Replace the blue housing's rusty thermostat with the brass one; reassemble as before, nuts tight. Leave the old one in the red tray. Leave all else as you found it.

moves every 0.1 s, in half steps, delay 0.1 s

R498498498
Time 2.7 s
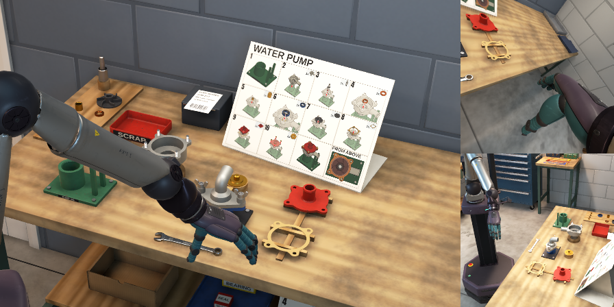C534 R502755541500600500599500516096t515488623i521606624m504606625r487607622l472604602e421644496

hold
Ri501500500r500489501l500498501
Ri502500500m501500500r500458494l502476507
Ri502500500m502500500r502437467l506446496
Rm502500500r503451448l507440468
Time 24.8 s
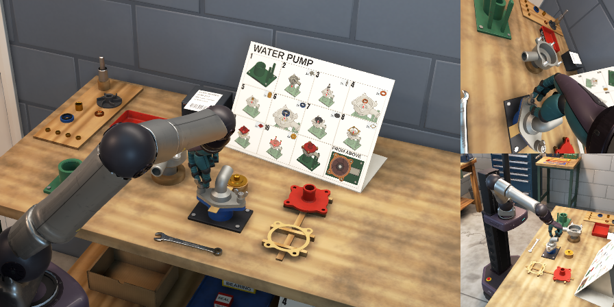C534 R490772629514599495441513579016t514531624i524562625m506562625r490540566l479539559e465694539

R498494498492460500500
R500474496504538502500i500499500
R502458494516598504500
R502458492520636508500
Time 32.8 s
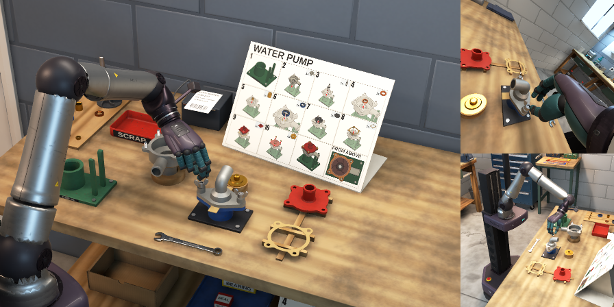C534 R488766628523597490554479418015t515532624i523562626m506562625r490540566l479539559e422682584

hold
hold
R502500496
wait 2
R500520496502500500500
R500540496500492500500
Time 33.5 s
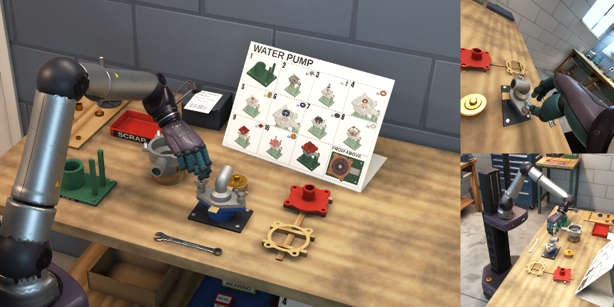C534 R488766628522597491554479418015t515532624i523562626m506562625r490540566l479539559e422682584

R502542496488454502500
R504528496476408504500e484472456
R504510496466372508500e476452422
R502502494462354510500e475446398
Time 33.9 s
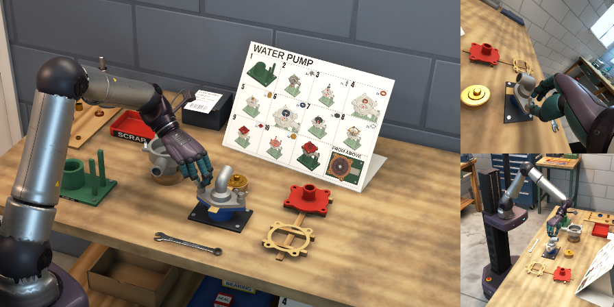C534 R489772628524597490575475439016t515531624i523562626m506562625r490540566l479539559e420679580

R504500496462348514500
R504500496464352518500t499502500i500499499
R502500494472374518500t498503500
R502498494480402516500
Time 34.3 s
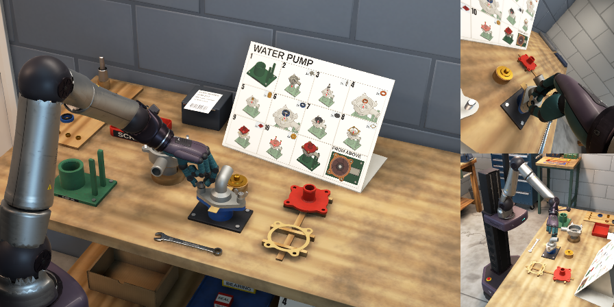C534 R490772628523597490596479518016t517531625i523562625m506561625r490540566l479539559e417672563

R504498494488424514500
R504496496492434514500t497502499
R506496496494438514500i501499500
R506496498494440512500t497501499
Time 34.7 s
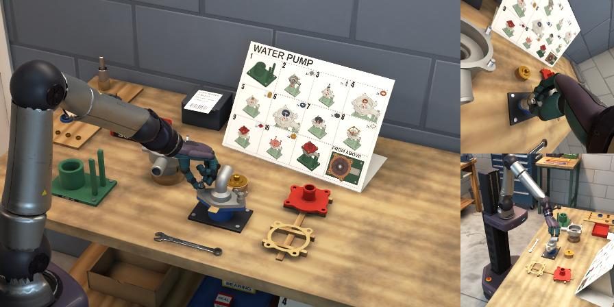C534 R489773627518598491580490560014t516533624i524562625m506562625r490540566l479539559e418671556

R508494498496442512500
R506494500496442510500
R506494500498444510500t498500500i499498500e572514442
R506496500498444512500e576520442
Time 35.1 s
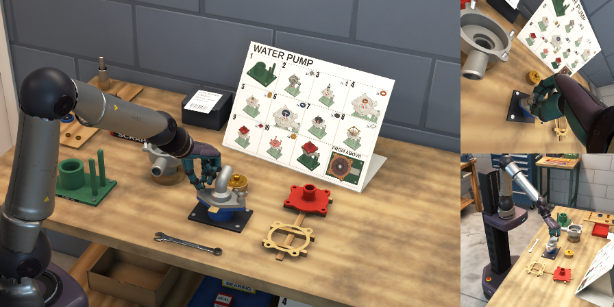C534 R490773628514599493557498582015t515532624i525562625m506562625r490540566l479539559e427672548

R504496500498436512500
R504498500496418514500
R504494502496398516500
R502494502492378512500
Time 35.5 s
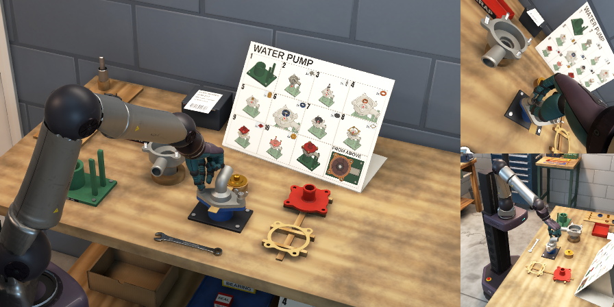C534 R490773628510599494522503597015t515532624i524562626m506562625r490540566l479539559e444678537

R500492504486362504500
R498494504482350498500
R496496504478346496500i500499499
R496498500480378496500
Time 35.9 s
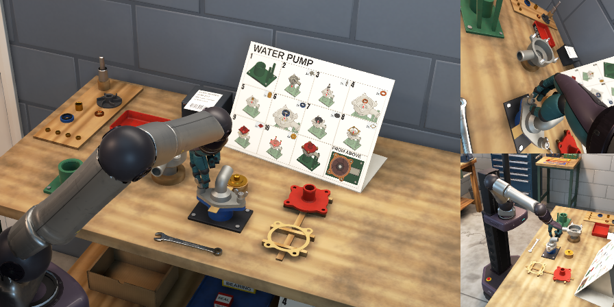C534 R490772629513599494450511586016t514531625i524562626m506562625r490540566l479539559e466695535

R496498498486426498500t499502499
R500482496500500500500
R502462494512570504500
R504454492520620506500i500497500
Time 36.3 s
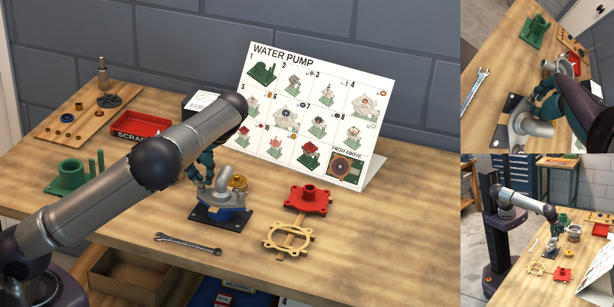C534 R490771629516599494424516562015t514532624i524562625m506562625r490540566l479539559e468698538

R502464492522646510500t501500501i500498500
R502480492520650504500t501499501i500501500
R500494494516646496500
R498498494512632488500
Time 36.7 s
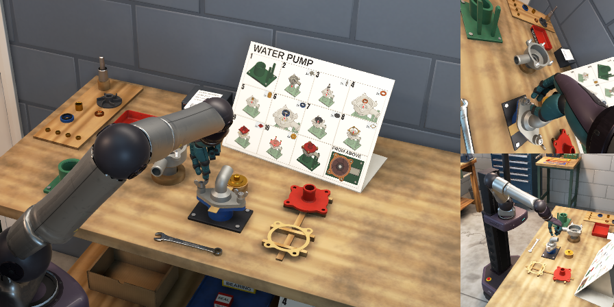C534 R491766628508600495489506599014t514532625i524561625m506562625r490540566l479539559e448681533

R496498496512608484500
R496494496510586484500
R496492496510570484500e402472557
R496492496508564486500
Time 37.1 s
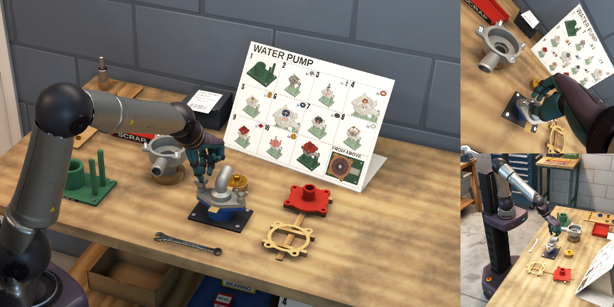C534 R490767628512599494548500588015t514532625i524562625m506562625r490540566l479539559e426671545

R496494498508564486500
R496496498508564486500
R496496498510564484500
R498496498510564482500
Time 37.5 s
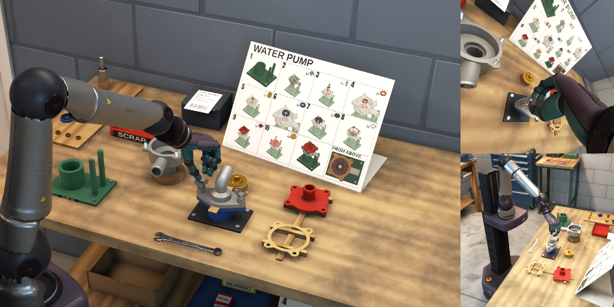C534 R490766627517598492575493566015t514532625i524562625m506562625r490540566l479539559e417670552

R498496500510566482500
R498498500516586482500
R496498500524612480500
R494498500532634478500
